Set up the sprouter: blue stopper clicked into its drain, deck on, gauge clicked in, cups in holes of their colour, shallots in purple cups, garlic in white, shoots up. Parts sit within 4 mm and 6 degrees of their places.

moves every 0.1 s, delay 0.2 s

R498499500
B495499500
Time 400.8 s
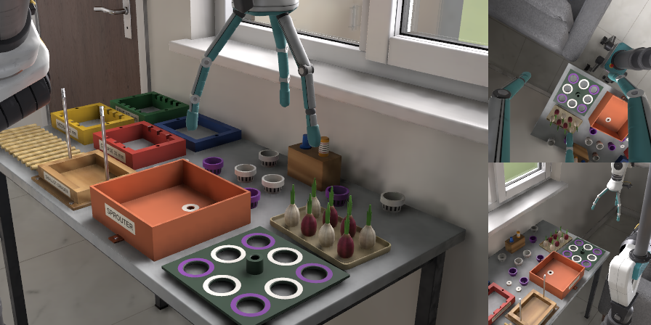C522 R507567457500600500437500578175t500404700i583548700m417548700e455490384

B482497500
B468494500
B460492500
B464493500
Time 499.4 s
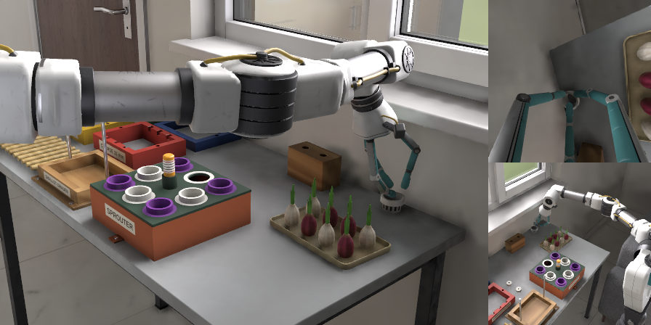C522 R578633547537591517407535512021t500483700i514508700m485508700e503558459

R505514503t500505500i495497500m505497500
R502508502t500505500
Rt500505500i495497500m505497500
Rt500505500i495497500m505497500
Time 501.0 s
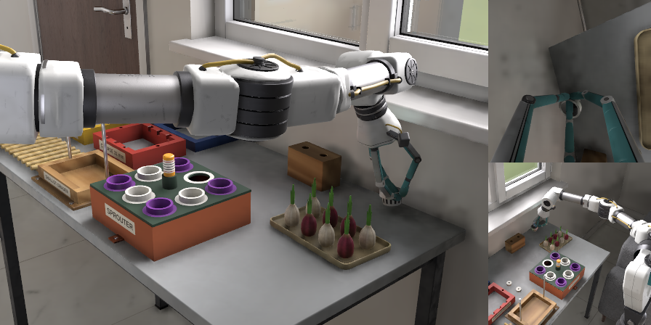C522 R579637549537591517407535511002t500493699i506503699m492504700e502561463

R437472498500500500500e506482472
R433477498
R432480498
R431483498
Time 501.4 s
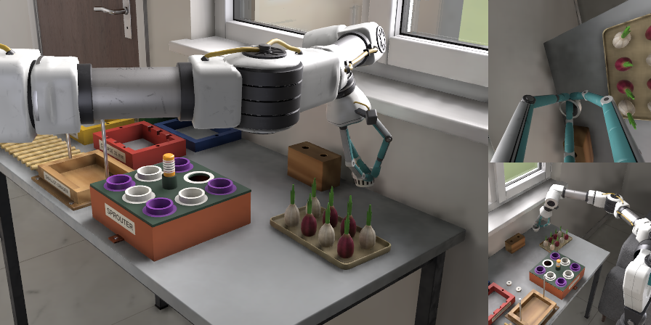C522 R562626549537591518407536511002t500493698i506503699m492504700e505554453

R431485499
R430487498
R429489499
R429491499
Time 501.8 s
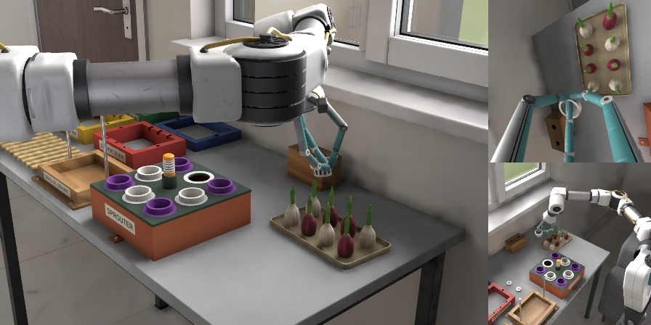C522 R540621548538591518407536511002t500493698i506503699m492504700e505550447

R430492499e499493507
R430494499t500503499i491499497m511496496e499493510
R430495498e498494514
R429498498e497497519
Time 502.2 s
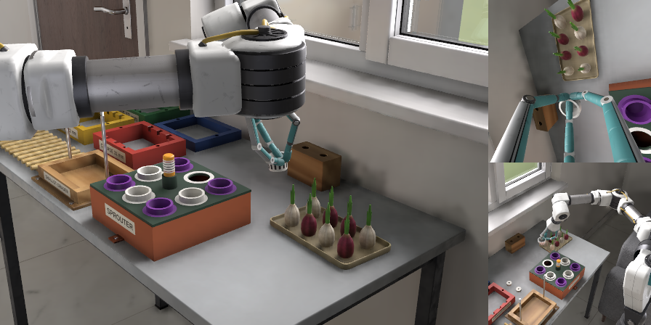C522 R520618548537591518407536511002t500493698i506503699m492504700e505548447

R431501499e496499522
R434504499e495501525
R443507499
R455509499500501500500
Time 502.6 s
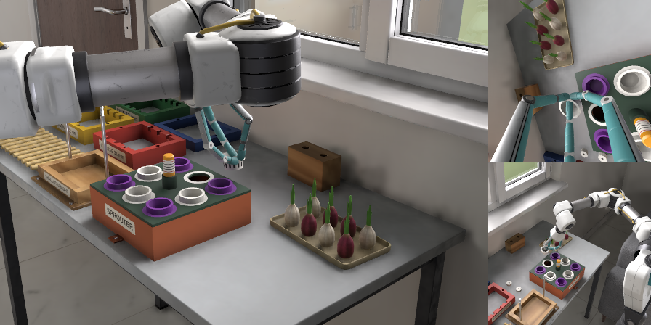C522 R494618548537591518407536511002t500493699i506503699m492505700e504546454

R470508499
hold
R493502500500500501500
R497500500
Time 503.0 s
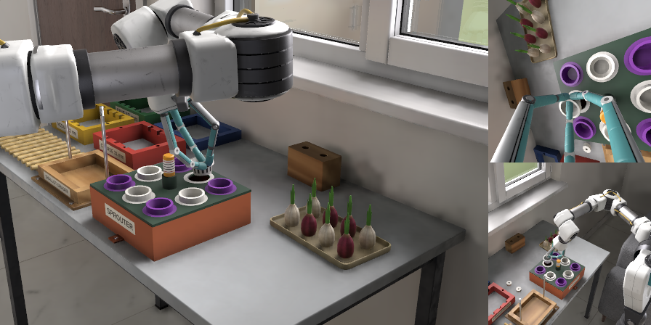C522 R480621548538591517408536512002t500493699i506503699m492505700e503547461

hold
hold
hold
hold
Rt500502499i491499497m512495495
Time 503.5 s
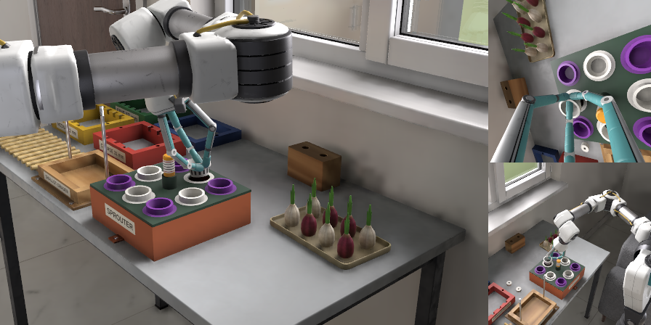C522 R480621548537591518407535512002t500493699i506503699m492505700e503547462

R499499500
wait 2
R500501499504500504500
R501504497508500508500
R501509496508500508500
